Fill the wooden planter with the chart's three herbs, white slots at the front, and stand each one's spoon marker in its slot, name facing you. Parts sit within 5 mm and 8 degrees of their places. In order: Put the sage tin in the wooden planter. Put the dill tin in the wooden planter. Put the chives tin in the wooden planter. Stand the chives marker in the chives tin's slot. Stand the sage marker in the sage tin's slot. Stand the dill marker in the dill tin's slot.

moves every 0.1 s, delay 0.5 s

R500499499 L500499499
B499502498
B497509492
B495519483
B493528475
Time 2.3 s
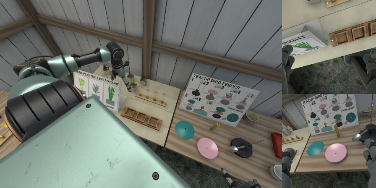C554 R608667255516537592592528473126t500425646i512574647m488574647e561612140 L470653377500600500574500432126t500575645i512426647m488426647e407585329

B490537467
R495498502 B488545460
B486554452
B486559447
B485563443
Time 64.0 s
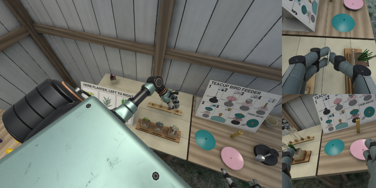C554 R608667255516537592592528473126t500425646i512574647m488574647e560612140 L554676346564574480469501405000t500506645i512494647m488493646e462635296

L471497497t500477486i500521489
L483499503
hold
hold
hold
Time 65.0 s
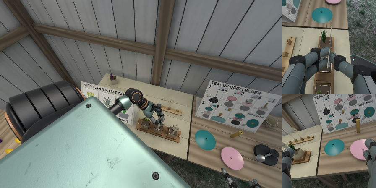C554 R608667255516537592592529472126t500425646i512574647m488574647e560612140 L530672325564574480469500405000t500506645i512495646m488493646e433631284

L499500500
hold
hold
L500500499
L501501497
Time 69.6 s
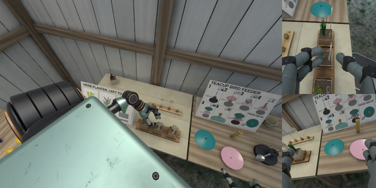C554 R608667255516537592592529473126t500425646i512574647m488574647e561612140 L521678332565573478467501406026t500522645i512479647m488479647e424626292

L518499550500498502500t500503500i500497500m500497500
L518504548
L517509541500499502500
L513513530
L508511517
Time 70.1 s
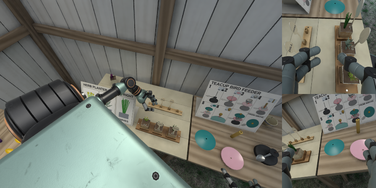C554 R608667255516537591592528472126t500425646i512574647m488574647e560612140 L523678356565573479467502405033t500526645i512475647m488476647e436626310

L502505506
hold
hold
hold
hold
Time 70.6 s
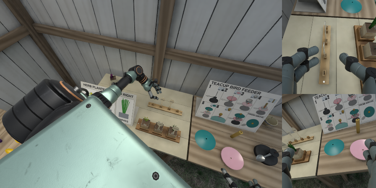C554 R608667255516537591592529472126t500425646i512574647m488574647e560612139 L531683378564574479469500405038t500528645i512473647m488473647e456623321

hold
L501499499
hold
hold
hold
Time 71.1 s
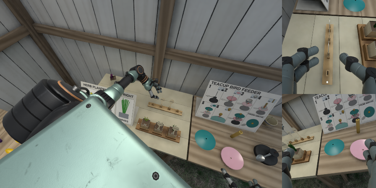C554 R608667255516537592592528473126t500425646i512574647m488574647e560612140 L531683378564574480469500405038t500528645i512473647m488473647e457623322

hold
L505507496t500498499i500502499m500502499
L512514494t500494499i500506499m500506499
L515517493t500496500m500505500
L515516493t500497500m500504500
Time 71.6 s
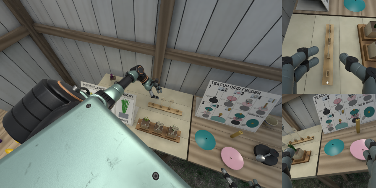C554 R608667255516537592592528472126t500425646i512574647m488574647e560612140 L532683378564574480469500405038t500528645i512473647m488473647e457623322

L513515494t500497500i500504500m500504500
L510511496500500500500t500496500i500504500m500505500
L505506497i500504500
Lt500497500
Lt500497499i500503499m500503499
Lt500498500i500502500m500503500
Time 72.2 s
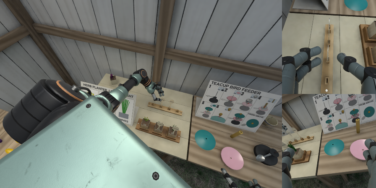C554 R608667255516537591592529472126t500425646i512574647m488574647e560612140 L538690375564574479469500405028t500523645i512478646m488479646e464624321

Lt500497501i500503501m500504501
Li500503501m500504501
Lt500497501i500504501m500505500
Lt500495500i500505500m500506500
Lt500495500i500506500m500506500
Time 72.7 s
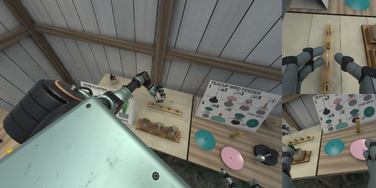C554 R608667255516537592592528472126t500425646i512574647m488574647e560612140 L540693375564574479469500405017t500518644i512484646m488484646e466623321

Lt500495500i500506500m500506500
Lt500495500i500506500
Lt500495500i500505500
Lt500496498i500504498m500505498
Lt500487493i500510495m500512494
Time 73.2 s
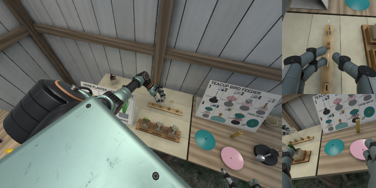C554 R608667255516537592592529472126t500425646i512574647m488574647e560612140 L540693375564574479469500405004t500512646i512490647m488492647e466623321

Lt500479488i500516491m500519490
Lt500477486i500518490m500520489
Lt500477486m500520489
Li500517491
hold
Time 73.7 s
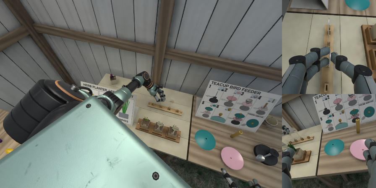C554 R608667255516537592592529472126t500425646i512574647m488574647e560612140 L540693375564574479469500405000t500509645i512495646m488495647e466623321

Lt500478487
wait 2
L499487498
L498476497
L490472488
L482475476
L477481463
L475485454
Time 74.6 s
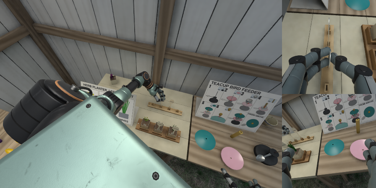C554 R608667255516537591592529472126t500425646i512574647m488574647e560612139 L540690374564574479469500405000t500508645i512495646m488495646e465624320

L476489450
L475490448
L475490450
L473490453
L467489458
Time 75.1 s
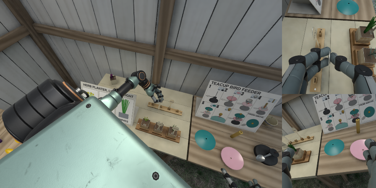C554 R608667255516537592592529473126t500425646i512574647m488574647e560612140 L532680361564575480469501405000t500508645i512495646m488495646e447628310

L463490467
L466493483
L474498499
L485500504
hold
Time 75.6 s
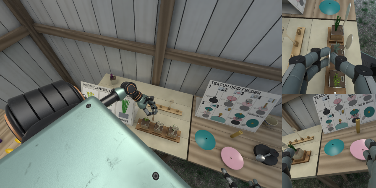C554 R608667255516537592592529473126t500425646i512574647m488574647e560612140 L518675336564575480469501405000t500508645i512495646m488495646e420623297

hold
L500499500
hold
L499500500
L500502500
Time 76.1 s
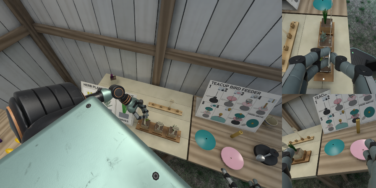C554 R608667255516537592592528472126t500425646i512574647m488574647e561612140 L507674332564574479469500405000t500508645i512495646m488495646e407611300

L502503501
L502504501
L501504500
L500504500
L500505500
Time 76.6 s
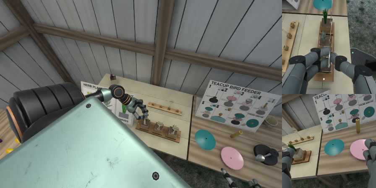C554 R608667255516537592592528472126t500425646i512574647m488574647e561612140 L507674333564574479469500405000t500508645i512495646m488495646e407611300

L500505500
L500505499
L499505499
L499505498
L499505498
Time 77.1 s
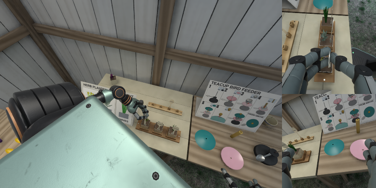C554 R608667255516537592592528472126t500425646i512574647m488574647e560612140 L507677333564574479469500405000t500508645i512495646m488495646e409614298

L499504497
L498504497
L498505498
L499505498m500521488
L500505498
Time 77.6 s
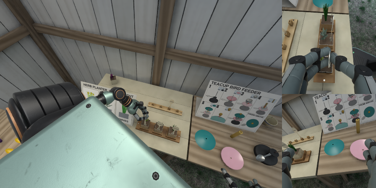C554 R608667255516537592592528472126t500425646i512574647m488574647e560612140 L507680333564574479469500405000t500508645i512495646m488495646e410616296

L500505498
L499505499
L499504500
L500505500
L500505499
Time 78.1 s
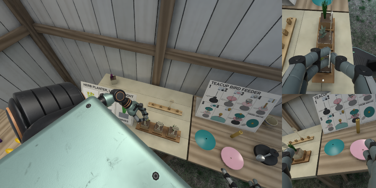C554 R608667255516537592592528472126t500425646i512574647m488574647e560612140 L507682332564574479469500405000t500508645i512495646m488495646e411618294

L499505499
hold
hold
hold
Lt500488494i500508496m500511495
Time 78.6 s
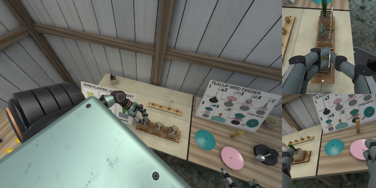C554 R608667255516537592592528472126t500425646i512574647m488574647e560612140 L507685332564574479469500405000t500508645i512495646m488495646e413619293

Lt500499500i500501500m500501500
Lt500501500i500499500m500499500
Lt500502500i500497500m500497500
L500499500t500503499i500496499m500497499
L498497501t500508500i500491500m500490500
L492490503t500512500i500487500m500487500
L485482504t500503501i500495501m500494500
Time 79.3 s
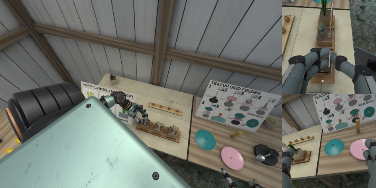C554 R608667255516537592592528472126t500425646i512574647m488574647e560612140 L507686332564574479469500405000t500509645i512494646m488494647e413619293

L482480501t500508500i500491500m500491500
L482483496t500504500i500495500m500495500
L484487492t500512500i500487500m500487500
L487489490501499499500t500503500i500496500m500496500
L488491489t500509500i500490500m500491500
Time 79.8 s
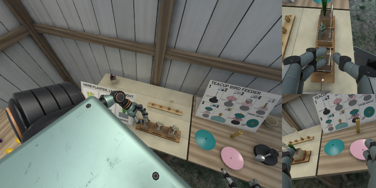C554 R608667255516537592592529473126t500425646i512574647m488574647e560612140 L505683333564574479469500405018t500519645i512484646m488484647e408614297

L488491488500500500500t500504500i500496500m500497500
L487492486t500512500i500488500m500489500
L488492485499501500500t500503500i500497500m500496500
L490493485t500510500i500490500m500490500
L493494487t500515500i500485500m500484500
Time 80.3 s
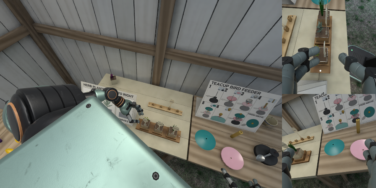C554 R608667255516537592592528473126t500425646i512574647m488574647e561612140 L496676329564574481470501405037t500528645i512473646m488473647e397597305

L496497492t500523500i500477500m500477500
L499499497
hold
hold
hold
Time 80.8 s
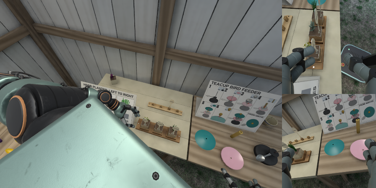C554 R608667255516537592592528473126t500425646i512574647m488574647e561612140 L491672323564574479469500405059t500539646i512463647m488463647e394579316

hold
hold
L501500500
hold
hold
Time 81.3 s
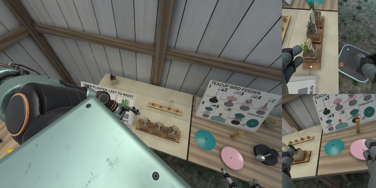C554 R608667255516537592592528472126t500425646i512574647m488574647e561612140 L490672321564574479469500405099t500559646i512442647m488442647e394578316

hold
hold
hold
hold
hold
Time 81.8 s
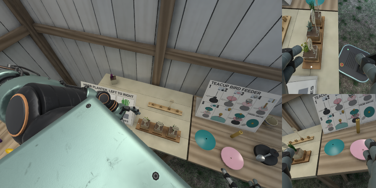C554 R608667255516537592592528472126t500425646i512574647m488574647e561612140 L491672322564574479469500405100t500559646i512442647m488442647e394579316

hold
hold
hold
hold
hold
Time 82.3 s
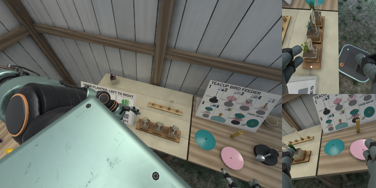C554 R608667255516537592592528472126t500425646i512574647m488574647e561612140 L491672322564574479469500405100t500559646i512442647m488442647e394579315

hold
hold
hold
hold
hold
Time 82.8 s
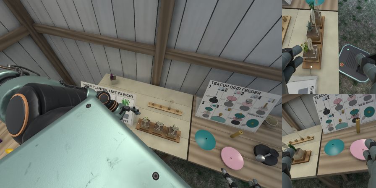C554 R608667255516537592592528473126t500425646i512574647m488574647e561612140 L491672322564574479469500405100t500559646i512442647m488442647e394579315

done
